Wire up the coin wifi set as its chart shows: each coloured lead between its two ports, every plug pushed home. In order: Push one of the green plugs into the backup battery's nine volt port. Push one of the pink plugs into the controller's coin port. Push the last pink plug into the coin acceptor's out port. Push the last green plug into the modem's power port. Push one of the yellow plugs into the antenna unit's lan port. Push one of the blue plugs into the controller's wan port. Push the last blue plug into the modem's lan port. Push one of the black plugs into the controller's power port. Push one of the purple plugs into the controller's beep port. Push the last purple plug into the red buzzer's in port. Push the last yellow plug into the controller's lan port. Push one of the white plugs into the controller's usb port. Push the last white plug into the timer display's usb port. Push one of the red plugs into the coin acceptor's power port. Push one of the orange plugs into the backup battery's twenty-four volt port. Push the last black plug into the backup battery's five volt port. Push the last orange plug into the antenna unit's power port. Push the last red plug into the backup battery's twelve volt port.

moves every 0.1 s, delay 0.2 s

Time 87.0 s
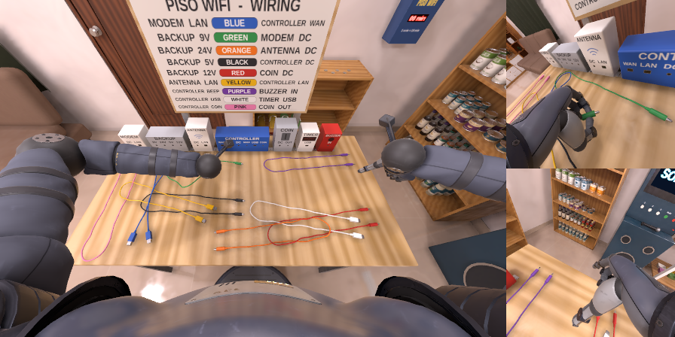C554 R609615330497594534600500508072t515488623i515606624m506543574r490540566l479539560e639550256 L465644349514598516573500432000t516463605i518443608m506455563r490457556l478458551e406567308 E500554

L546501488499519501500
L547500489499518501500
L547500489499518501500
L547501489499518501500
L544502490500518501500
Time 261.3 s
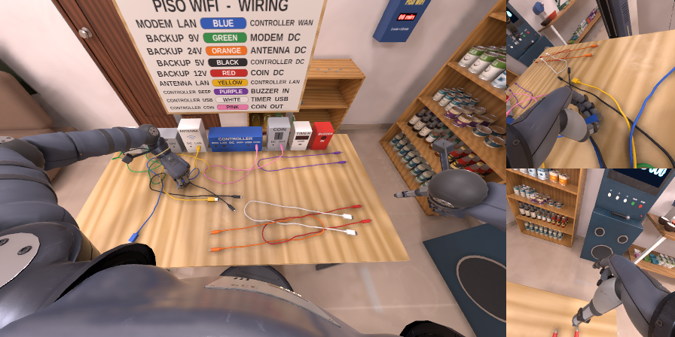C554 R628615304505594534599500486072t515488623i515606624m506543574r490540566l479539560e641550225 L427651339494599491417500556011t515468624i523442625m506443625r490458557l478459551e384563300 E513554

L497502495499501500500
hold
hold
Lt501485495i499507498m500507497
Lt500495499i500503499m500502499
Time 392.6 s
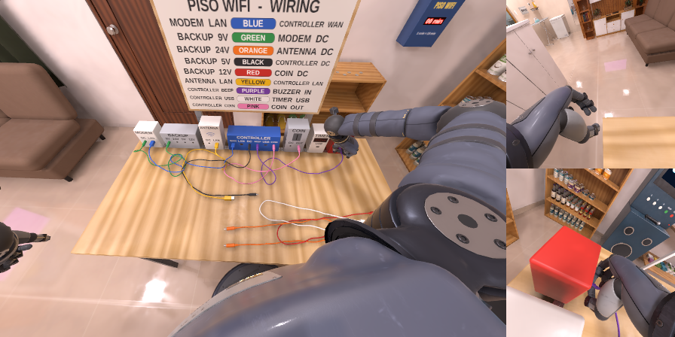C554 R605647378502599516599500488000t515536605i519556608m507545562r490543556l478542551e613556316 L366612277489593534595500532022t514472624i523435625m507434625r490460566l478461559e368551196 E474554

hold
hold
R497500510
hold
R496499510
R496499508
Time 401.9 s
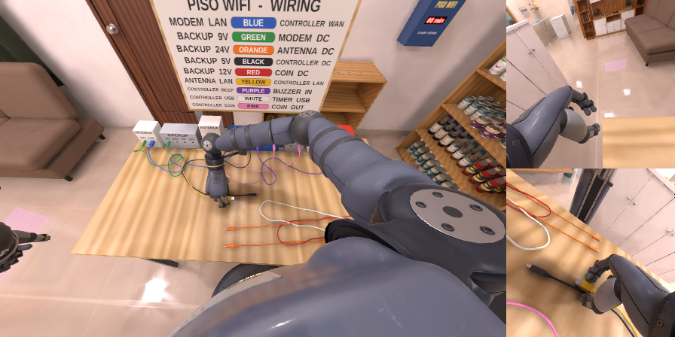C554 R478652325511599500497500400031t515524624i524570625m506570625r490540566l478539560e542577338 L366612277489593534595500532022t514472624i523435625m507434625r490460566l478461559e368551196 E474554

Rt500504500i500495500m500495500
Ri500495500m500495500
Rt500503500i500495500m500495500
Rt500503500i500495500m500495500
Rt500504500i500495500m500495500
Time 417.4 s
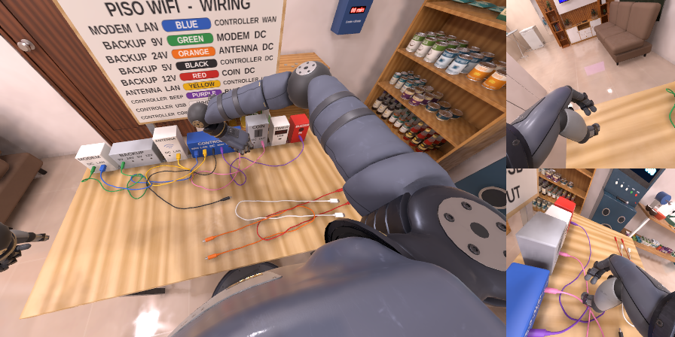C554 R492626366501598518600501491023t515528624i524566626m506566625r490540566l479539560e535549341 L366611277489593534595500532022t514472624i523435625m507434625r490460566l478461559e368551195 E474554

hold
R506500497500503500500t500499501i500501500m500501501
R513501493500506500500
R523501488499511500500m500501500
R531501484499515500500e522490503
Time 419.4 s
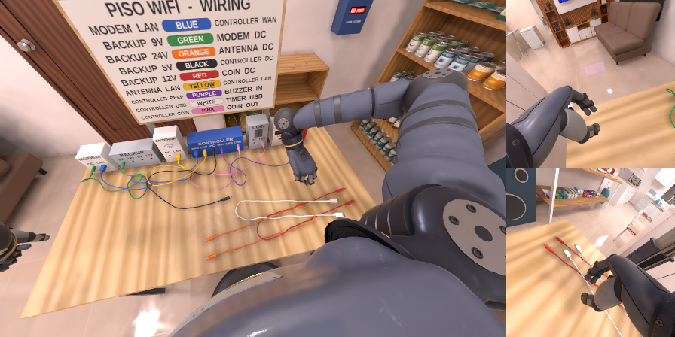C554 R552629334511599506544500410025t515527625i524566626m506567625r490540566l479539560e595548330 L366612277489593534595500532022t514472624i523435625m507434625r490460566l478461559e368551195 E474554

R539507480499518501500
R536513481499517501500
R531519484500515501500
R522519489500511500500
R514516493500507500500
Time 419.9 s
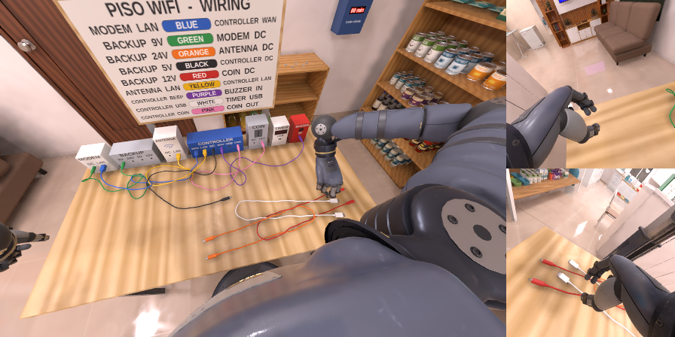C554 R571634323510600501513500401025t515527625i524566626m506567625r490540566l479539560e616551311 L366612277489593534595500532022t514472624i523435625m507434625r490460566l478461559e368551195 E474554

R507509497
R502503499500501500500
hold
hold
hold
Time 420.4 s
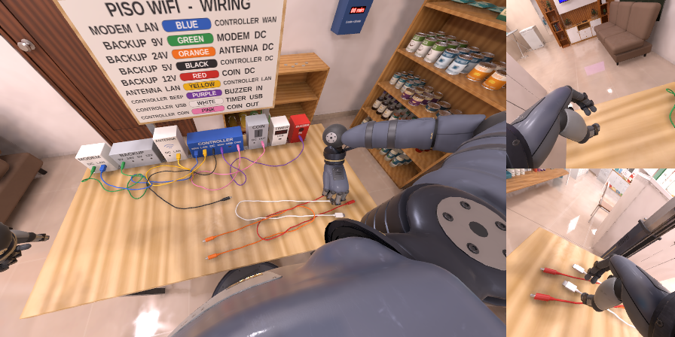C554 R577639320510600501503500400025t515527625i524566626m506567625r490540566l479539560e621553305 L366612277489593534595500532022t514472624i523435625m507434625r490460566l478461559e368551195 E474554

R505506500500501501500
R510513501500502501500
R514518501499502501500
R514520501500502502500
R509519500
R504515500500501500500
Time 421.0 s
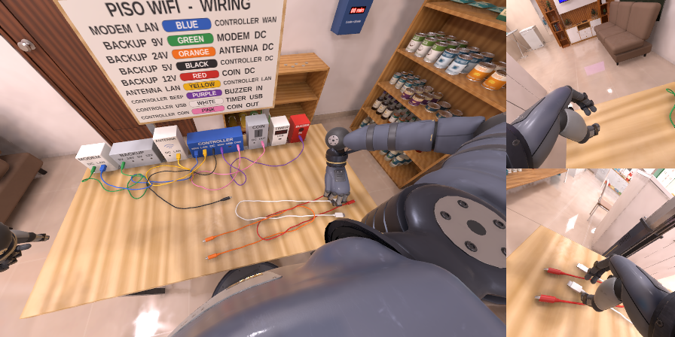C554 R581645320508600500501500400025t515527625i524566626m506567625r490540566l479539560e621553304 L366612277489593534595500532022t514472624i523435625m507434625r490460566l478461559e368551195 E474554

R500511500
R499509500
R499505500
hold
hold
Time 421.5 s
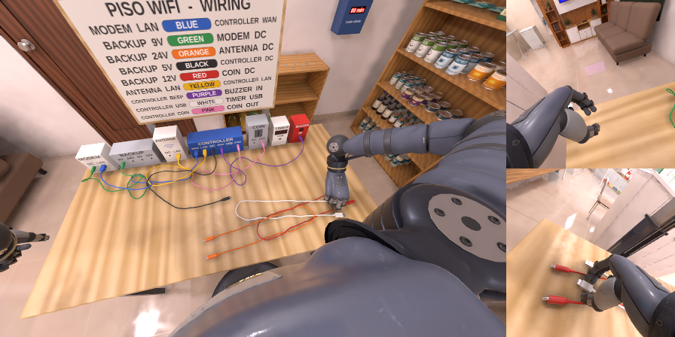C554 R583652320508600500500500400025t515526625i524566626m506567625r490540566l479539560e620554306 L366612277489593534595500532022t514472624i523435625m507434625r490460566l478461559e368551195 E474554

Rt500500499
Rt500506500i500495500m500497501
Ri500494500m500496501
Ri500494500
Rt500506500i500494500m500495500
Rt500506500i500494500m500495500
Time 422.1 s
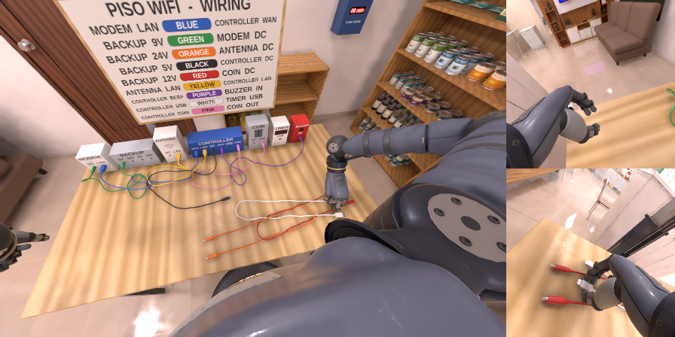C554 R582652320508600500500500400019t515530625i524563626m506565625r490540566l479539560e620554307 L366612277489593534595500532022t514472624i523435625m507434625r490460566l478461559e368551196 E474554

Rt500501499i499499499m500495500
Rt500505498i499495498m500499499
Rt501511496i498493497m500497498r500500498l500500499
Rt501517495i499491498m500496498r500500497l500500497
Rt502517495i498491497m500494498l501500497
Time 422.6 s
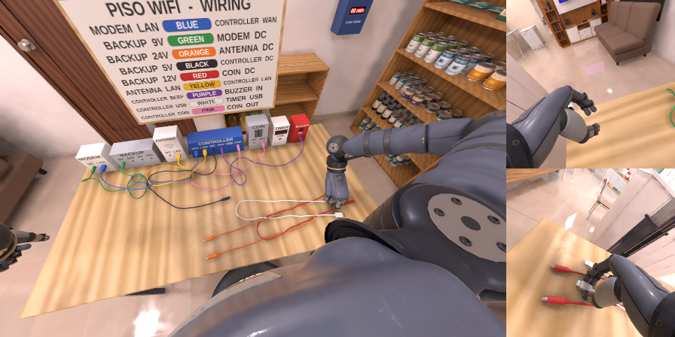C554 R582652320507600500500500400013t515532625i524560626m506561625r490540566l479539560e620554307 L366612277489593534595500532022t514472624i523435625m507434625r490460566l478461559e369551196 E474554

Rr500500497
Rr500500497l501501497
hold
Rr500500497l500500498
Rr500501497l500500498
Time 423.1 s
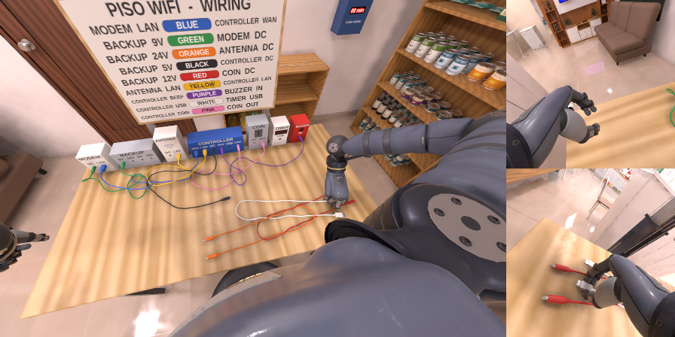C554 R582652321508600500500500400011t515534625i524559626m507561625r490540562l479539556e620554307 L366612277489593534595500532022t514472624i523435625m507434625r490460566l478461559e368551196 E474554

R501501500t502519493i498489496m499493497
R501498500t503528488i497485494m499489495r500501498l500501498
R500492500t504529488i497484494m499488495
R498482500500499500500r500501499l500501499
R496473501500498500500r499501499l500501499
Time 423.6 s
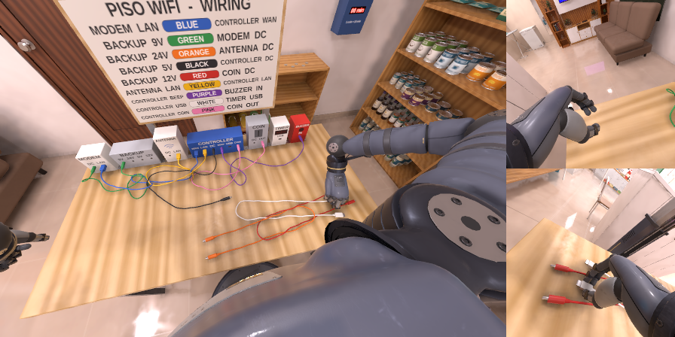C554 R583651320508600500500500400010t514535624i523559626m506561625r490541558l479540552e620554306 L366612277489594534595500532022t514472624i523435625m507434625r490460566l478461559e368551195 E474554

R490466503500495500500
R483463505500492499500
R476468508500488498500t505529488r500501499
R471477510500485498500
R466488512500483498500
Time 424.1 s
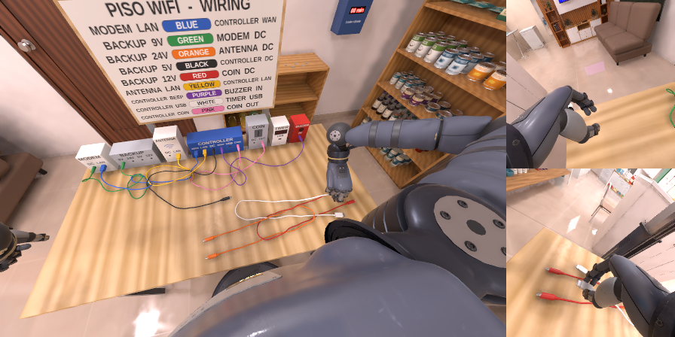C554 R578637322508600501507500400010t514535624i523559626m506561625r490542557l478541551e622553303 L366611277489593534595500532022t514472624i523435625m507434625r490460566l478461559e368551196 E474554

R463496512500482497500
R462500512501481497500
R462500512501481498500
R463500512501481499500
R463500512501481499500
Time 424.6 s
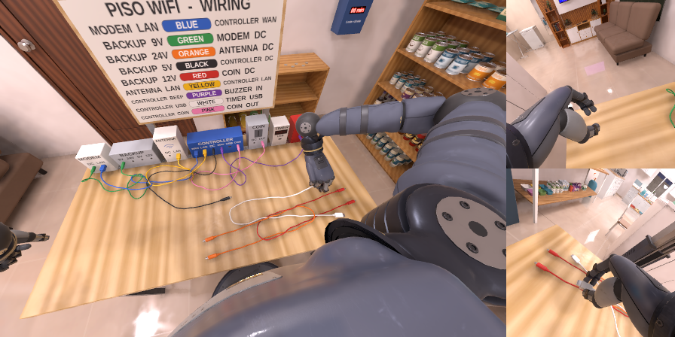C554 R561631328512599504537500407010t515535624i523559626m506561625r490543556l478541551e608552321 L366612277489594534595500532022t514472624i523435625m507434625r490460566l478461559e368551195 E474554

R463500512502481498500e456497526
R463500512502481498500
R462500512502481499500
R463500512502481499500
R464500511502481499500
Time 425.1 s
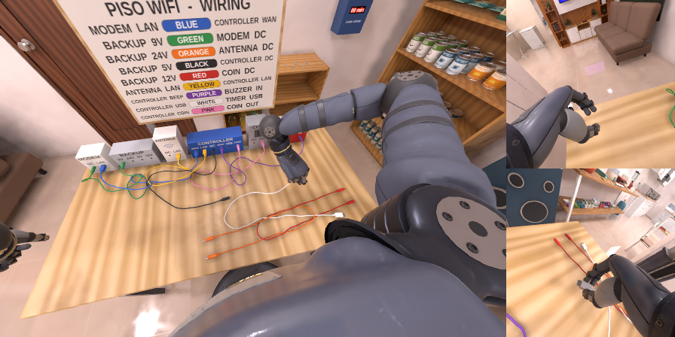C554 R539630336512599511570500428010t515535624i523559626m506561625r490543556l478541551e581552338 L366612277489594534595500532022t514472624i523435625m507434625r490460566l478460559e368551195 E474554

R463500511502481499500
R463500512502481499500
R463500512503481499500
R464500512503481500500e458488503 Le500501500
R464499511503481500500e458486501
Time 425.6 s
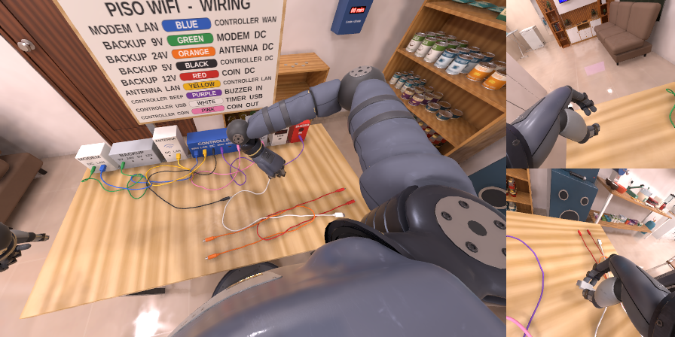C554 R521631342510598518589500453010t515535624i523559626m506561625r490543556l478541551e563552342 L366611277489593534595500532022t514472624i523435625m507434625r490460566l478461559e368551195 E474554

R464499512503481500500e462491498 Le500499500
R464500512502481500500
R464500512502481500500
R464499513503481500500
R466501513503482501500
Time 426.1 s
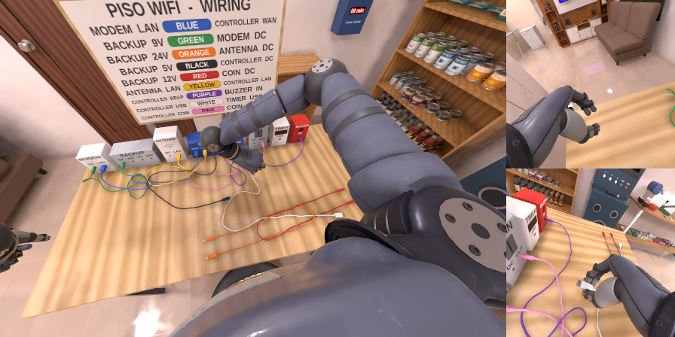C554 R502631349503597524599500487010t515535624i523559626m506561625r490543556l478541551e542548343 L366612277489594534595500532022t514472624i523435625m507434625r490460566l478461559e368551196 E474554

R470502515502484501500
R477504518502489500500
R484506520501493500500t504528488m499487494r500501500e491508498
R491506517e496508499
R497505512e499505499
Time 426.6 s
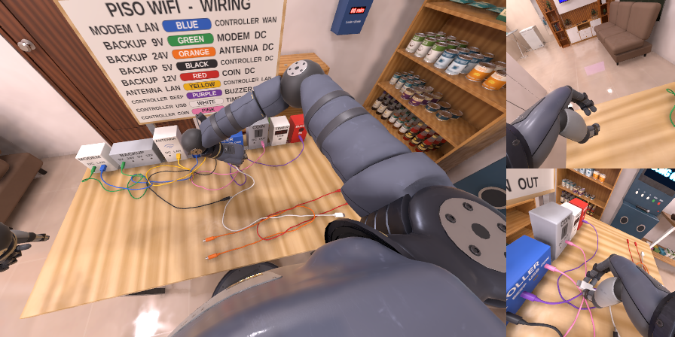C554 R485632358496596528599500516010t515535624i523559626m506561625r490543556l478541551e530548340 L366612277489593534595500532022t514472624i523435625m507434625r490460566l478461559e368551195 E474554

R499502506501500501500e499503500
R500500502
hold
hold
hold
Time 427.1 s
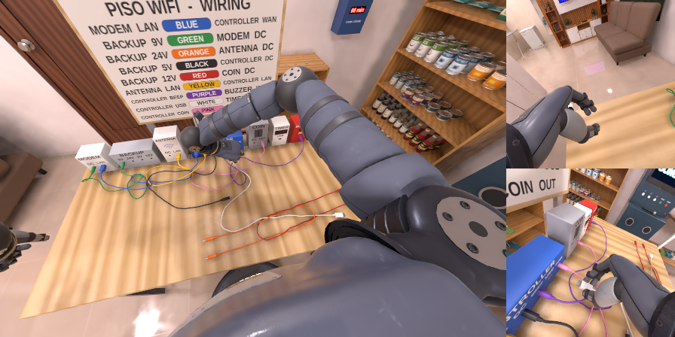C554 R482633363494596528598501519010t515535624i523559626m506561625r490543556l478541551e529551340 L366612277489594534595500532022t514472624i523435625m507434625r490460566l478461559e368551195 E474554

R499502507497501499500
R497504515493502498500
R494506522490502497500
R494508525488503497500
R495513522489503498500
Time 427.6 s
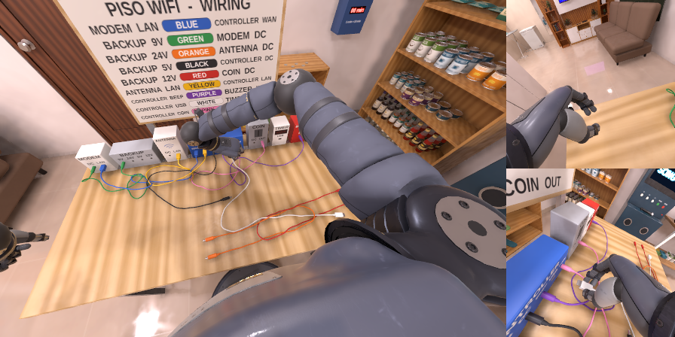C554 R481635368497598520599500517010t515535624i523559626m506561625r490543556l478541551e526553339 L366611277489593534595500532022t514472624i523435625m507434625r490460566l478461559e368551195 E474554

R496517518492502499500
R497514514496501500500
R498507512
R498502510500500500500
R498500509
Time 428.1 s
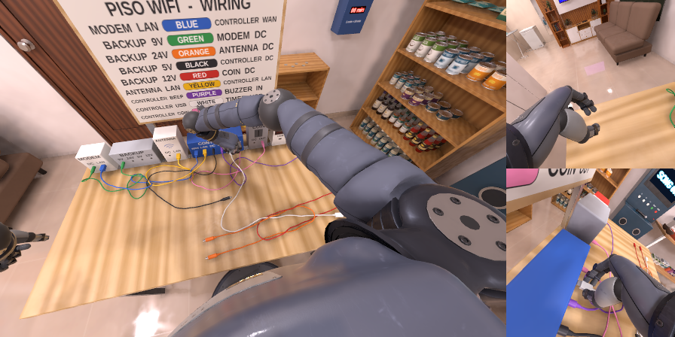C554 R480641377499600507599500513010t515535624i523559626m506561625r490543556l478541551e519561336 L366611277489594534595500532022t514472624i523435625m507434625r490460566l478461559e369551195 E474554

R498500507
R499500506
R499500506
R499500506
hold
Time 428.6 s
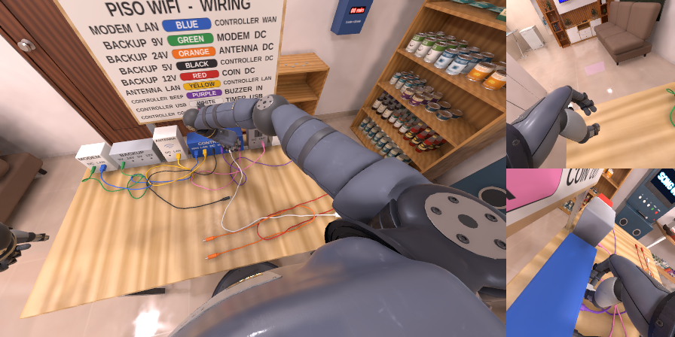C554 R479641381500600506599500513010t513535624i523559626m505561625r490543556l478541551e515563334 L366611277489593534595500532022t514472624i523435625m507434625r490460566l478461559e368551196 E474554

hold
hold
hold
R499500504501502500500t507527489
R498500504501503500500
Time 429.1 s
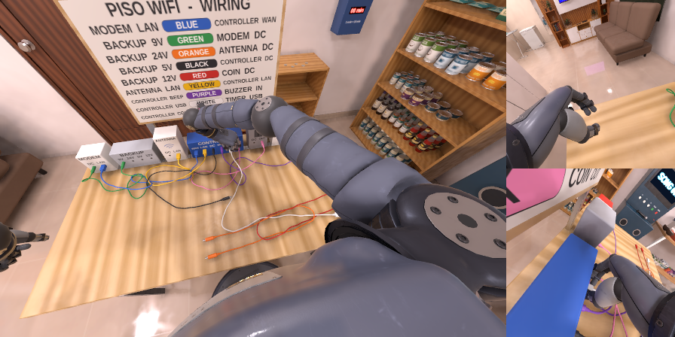C554 R479641381500600506599499513010t513535624i523559626m505561625r490543556l478541551e514564334 L366611277489593534595500532022t514472624i523435625m507434625r490460566l478461559e368551196 E474554

R497500506502502501500
R498500507503501501500
R498500508504500501500
R497500509
R497500510503500501500
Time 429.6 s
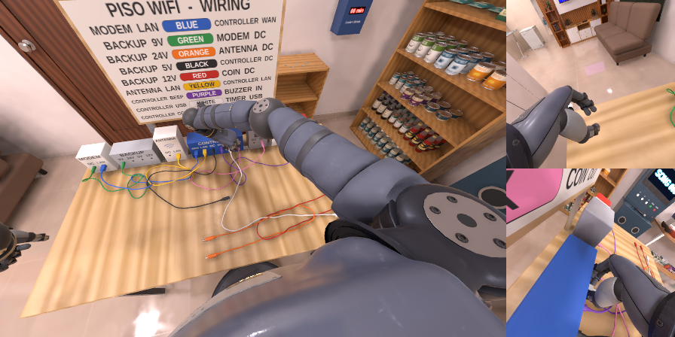C554 R478641382500600508599499510010t513535624i523559626m505561625r490543556l478541551e513564333 L366611277489593534595500532022t514472624i523435625m507434625r490460566l478461559e368551196 E474554

R497501508503500501500t509528488i498483493
R498500507
R498500507503499501500
R498500508
Rt506528488
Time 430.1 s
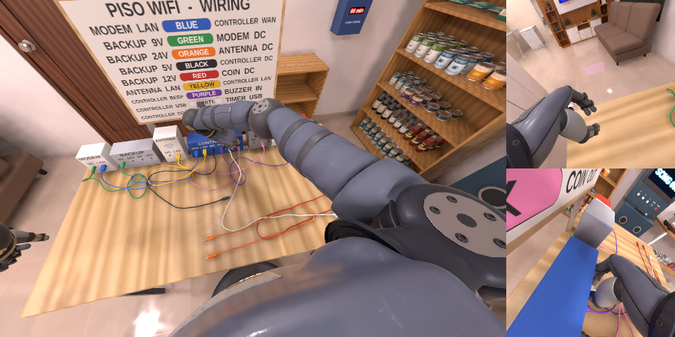C554 R478641383499599512600500510010t512535624i524559626m505561625r490543556l478541551e513564333 L366611277489593534595500532022t514472624i523435625m507434625r490460566l478461559e368551196 E474554

hold
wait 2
R498499505t503515495i498492497m500494497
R499499501t501500500i500499500m500499500
R499500501501500500500t500498500i500501500m500501500
R499499501t500497500i500502500m500502500
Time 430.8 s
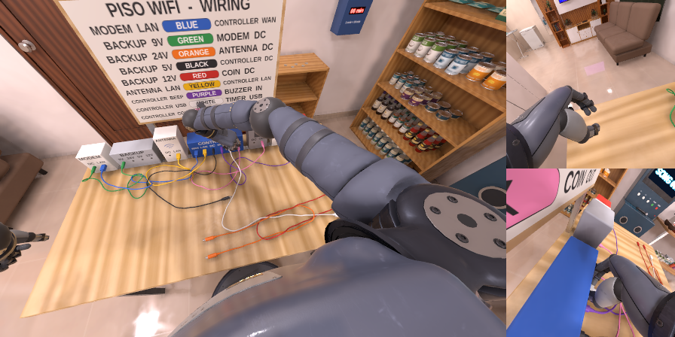C554 R478641383499599513599500510011t511535624i524560626m505562625r490543556l478541551e513564333 L366611277489593534595500532022t514472624i523435625m507434625r490460566l478461559e368551196 E474554

R499495500t500497500i500504500m500503500
R501491499t501493500i500507499m500506500r500499502l500499501
R505483495500502500500t502495500i500507499m500506500r500500504l501497503
R511477490500505500500t503497500m501502500r500499504l501498505
R520477484500510501500i500501500m501498500
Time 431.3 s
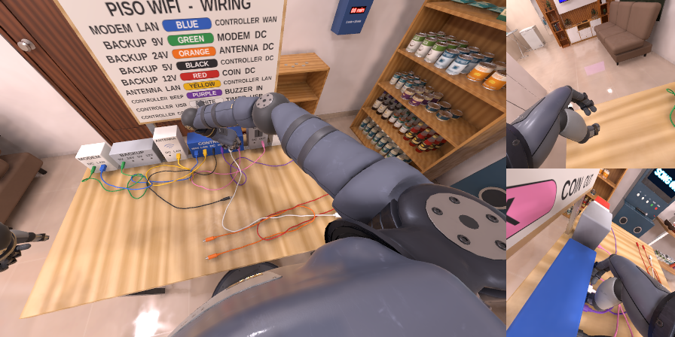C554 R479638381500599514600499509025t512528624i524567625m505569625r490543558l478540552e517560335 L366612277489594534595500532022t514472624i523435625m507434625r490460566l478461559e369551195 E474554

R527483479499514501500i500498500r500497504l500500502
R532490476499517500500r500498505l500500502
R534497475499519500500t501500500
R536500474499519500500l500500502
R536501474499519500500r500500501
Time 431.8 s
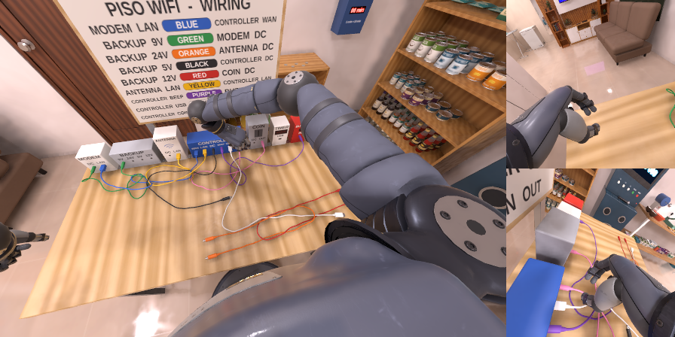C554 R491630372502599514599500487025t514527624i524567625m506567625r490540564l479539557e529553340 L366611277489593534595500532022t514472624i523435625m507434625r490460566l478461559e368551195 E474554

R536501473499520500500r500500501l501500502
R536501473499520500500
R536501473499519500500
R536501474499519500500
R536501474498520500500e540498497
